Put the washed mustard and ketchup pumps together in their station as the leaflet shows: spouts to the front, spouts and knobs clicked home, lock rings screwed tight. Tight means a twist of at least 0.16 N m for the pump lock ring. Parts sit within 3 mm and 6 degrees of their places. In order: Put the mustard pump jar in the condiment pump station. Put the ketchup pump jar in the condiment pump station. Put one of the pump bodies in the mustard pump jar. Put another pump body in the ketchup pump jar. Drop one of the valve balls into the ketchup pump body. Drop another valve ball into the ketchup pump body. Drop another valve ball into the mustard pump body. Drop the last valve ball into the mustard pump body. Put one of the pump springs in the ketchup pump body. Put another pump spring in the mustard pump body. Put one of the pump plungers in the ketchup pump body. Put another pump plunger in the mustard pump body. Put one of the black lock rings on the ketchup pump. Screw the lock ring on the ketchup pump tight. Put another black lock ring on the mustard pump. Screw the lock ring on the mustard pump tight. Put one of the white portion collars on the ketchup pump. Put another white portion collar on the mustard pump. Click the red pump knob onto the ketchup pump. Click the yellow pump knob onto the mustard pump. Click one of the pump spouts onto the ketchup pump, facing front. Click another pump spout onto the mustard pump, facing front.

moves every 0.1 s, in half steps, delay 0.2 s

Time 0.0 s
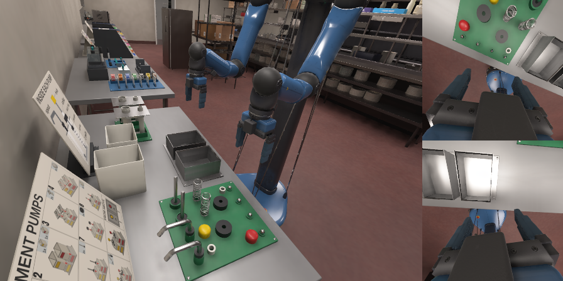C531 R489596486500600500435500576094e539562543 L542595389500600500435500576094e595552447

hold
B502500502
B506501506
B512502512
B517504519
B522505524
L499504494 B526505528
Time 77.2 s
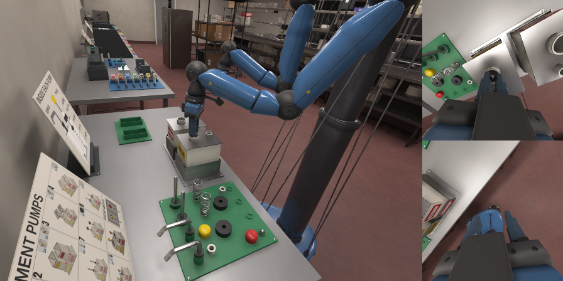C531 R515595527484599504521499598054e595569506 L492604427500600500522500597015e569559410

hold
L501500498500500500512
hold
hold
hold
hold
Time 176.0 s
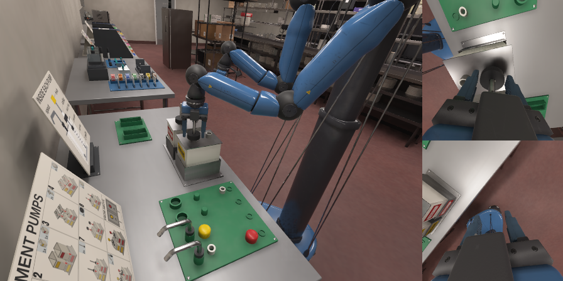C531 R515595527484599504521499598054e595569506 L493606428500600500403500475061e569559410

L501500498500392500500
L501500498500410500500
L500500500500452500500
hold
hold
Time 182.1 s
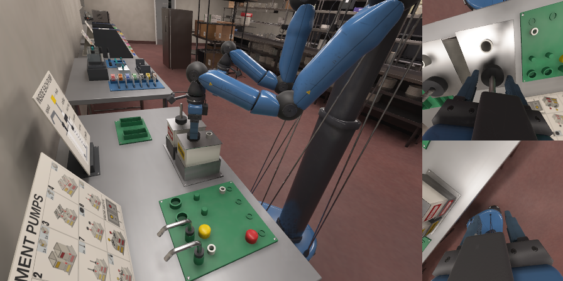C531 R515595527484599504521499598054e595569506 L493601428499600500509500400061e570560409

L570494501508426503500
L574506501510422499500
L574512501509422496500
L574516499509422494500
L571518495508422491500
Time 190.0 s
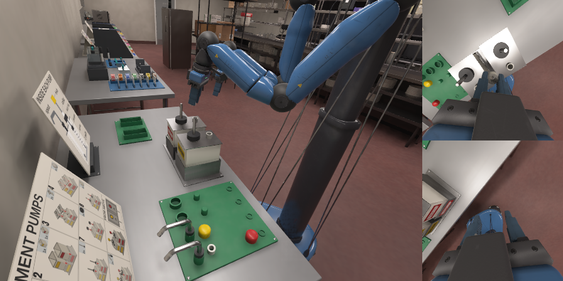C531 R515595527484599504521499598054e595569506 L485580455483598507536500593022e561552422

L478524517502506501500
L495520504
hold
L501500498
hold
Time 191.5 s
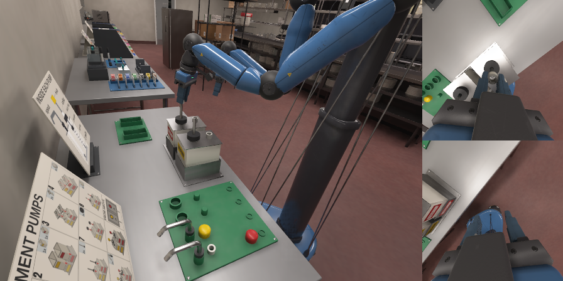C531 R515595527484599504521499598054e595569506 L476585461483598508542500591022e557549424

L501532498
L501542498
L501550498
L500550500
L500540500
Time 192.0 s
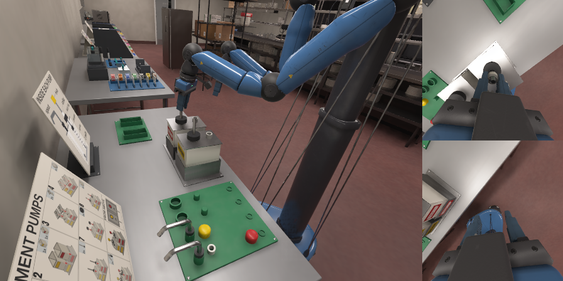C531 R515595527484599504521499598054e595569506 L476595461483598508542500591022e558550423

L502528501
L502514501
hold
hold
L500500500500500500512
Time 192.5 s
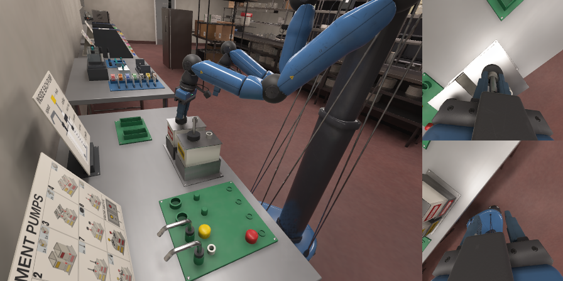C531 R515595527484599504521499598054e595569506 L476602461482598508542500591022e559551423

hold
hold
hold
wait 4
L500476500
L501450498500498500500
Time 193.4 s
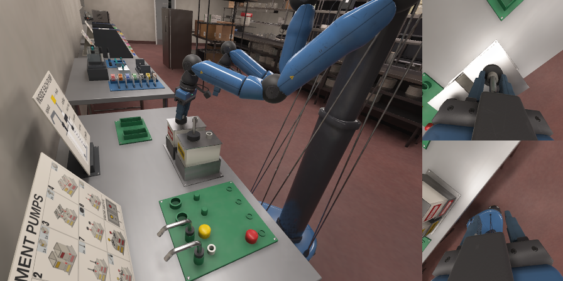C531 R515595527484599504521499598054e595569506 L476602461482598508542500591034e559551423

L502426497500494500500
L507408493500490500500
L513400482500490500500
L522406469499490502500
L535432447501488506500
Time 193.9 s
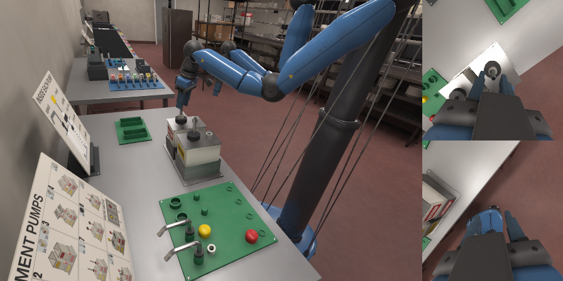C531 R515595527484599504521499598054e595569506 L477584460481598508537500593034e558550423

L549462429505488510500
L557500420504488509500
L559528417501488506500
L556544414498488499500
L549548413497488493500
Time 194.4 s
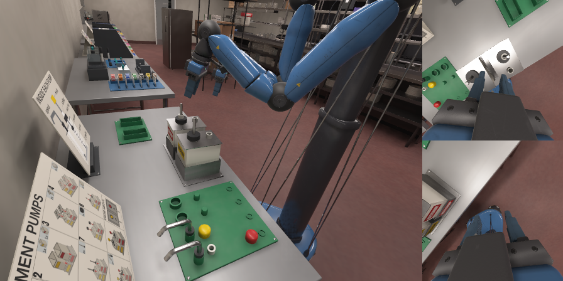C531 R515595527484599504521499598054e595569506 L489573443474596508527499596034e571559413

L543552411497488489500
L539552411497488489500
L535550409497488493500
L531550409498488496500
L526550405498488499500
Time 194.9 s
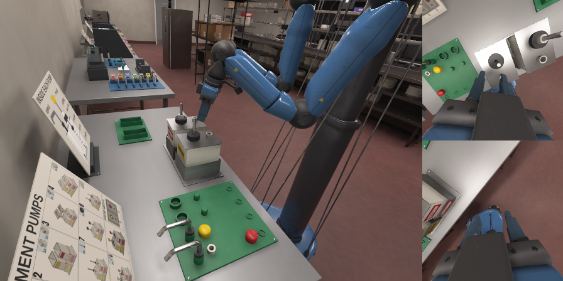C531 R515595527484599504521499598054e595569506 L501587419479598504516499599034e585566404

L521548405498488499500
L519548406498488499500
L514550405500488500500
L512550404500488500500
L511548403497488501500
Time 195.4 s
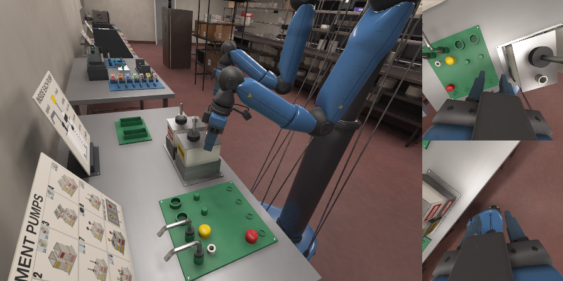C531 R515595527484599504521499598054e595569506 L508601393481598501504499600034e595568399

L511548403497488501500
L512550404499490502500
L512550404499490502500
L511550406498488499500
L510550405498488499500
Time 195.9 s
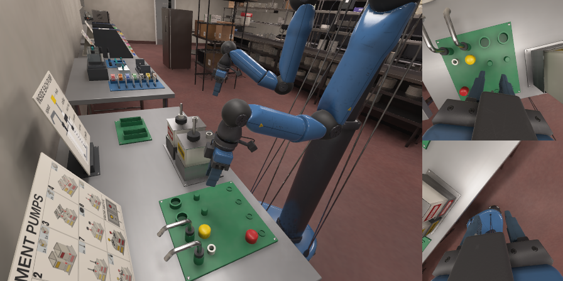C531 R515595527484599504521499598054e595569506 L511614366480598500494499600034e596568395

L509554406497488501500
L510558412497488501500
L508560423498488499500
L506554449500492500500
L501544475499496502500
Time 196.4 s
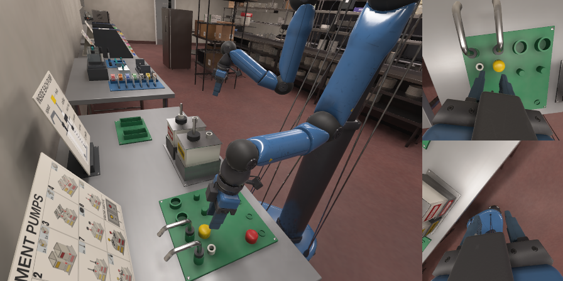C531 R515595527484599504521499598054e595569506 L514630341480598497483499598034e590566387

L500524493497498501500
L500506500
hold
hold
hold
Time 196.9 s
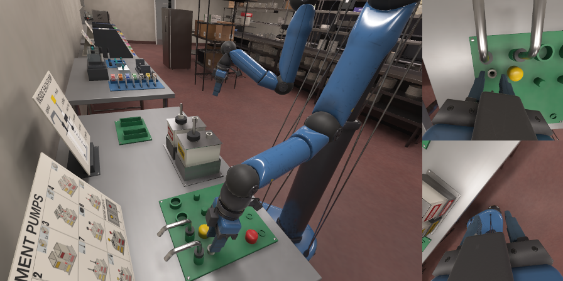C531 R515595527484599504521499598054e595569506 L515638336480598496480500598034e589565386

hold
hold
L498516499
L498534499
L500538500
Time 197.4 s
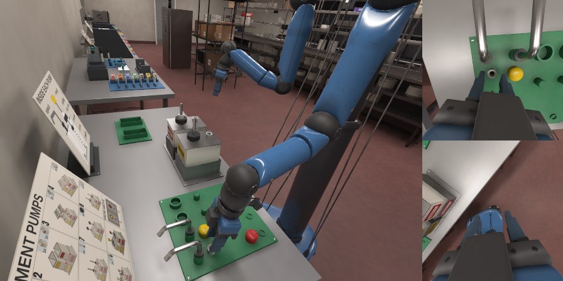C531 R515595527484599504521499598054e595569506 L514639336480598496480500598034e589565386

L500532500
L500520500
hold
hold
hold
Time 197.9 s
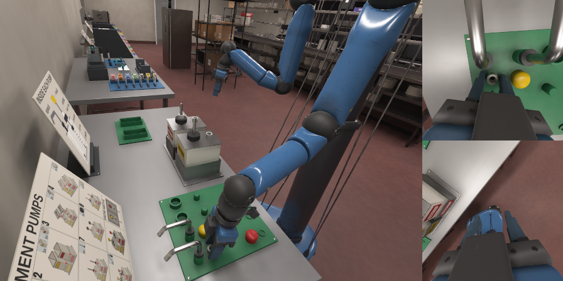C531 R515595527484599504521499598054e595569506 L514646336480598496480500598034e587564384

L502500501500500500483
hold
hold
hold
hold
hold
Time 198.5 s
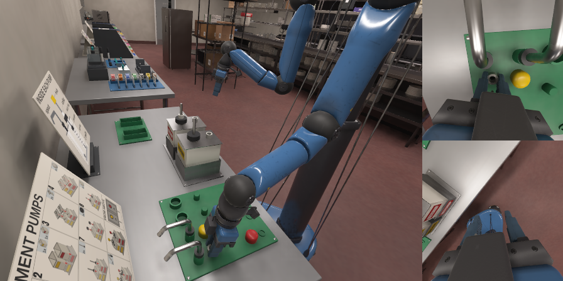C531 R515595527484599504521499598054e595569506 L514646336480598496480500598022e587565384

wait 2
L501478503
L500454512500502500500
L499438535500506500500
L499432558500510500500
L503432575501512498500
L502434584503512499500
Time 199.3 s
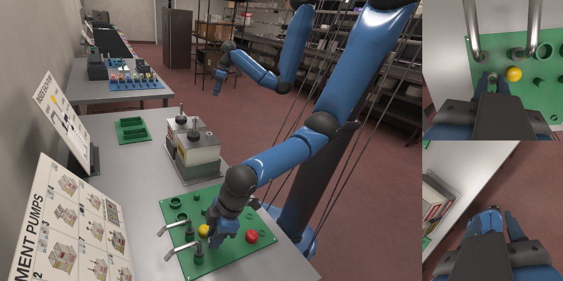C531 R515595527484599504521499598054e595569506 L514636341480598496483500598022e592566390

L500438587502512501500
L499442589500512500500
L501444590501510498500
L500444592503510499500
L498444591503512499500
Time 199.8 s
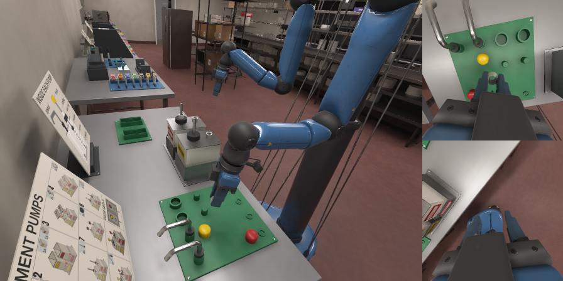C531 R515595527484599504521499598054e595569506 L514618364480598498493501600022e600568397

L495444591502512501500
L491444591500512500500
L486444590501512498500
L480442589503512499500
L474442587503512499500
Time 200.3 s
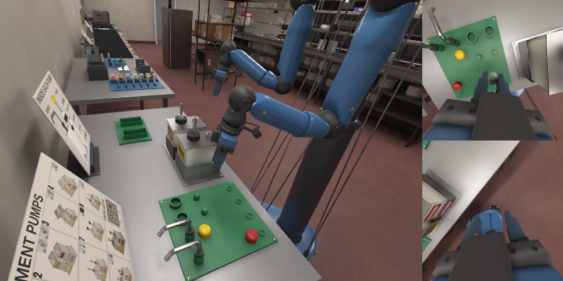C531 R515595527484599504521499598054e595569506 L513603389480598500504501600022e600568399

L466444585501510498500
L458444582502510501500
L450446580502512504500
L448450576503512507500
L448462569501510506500
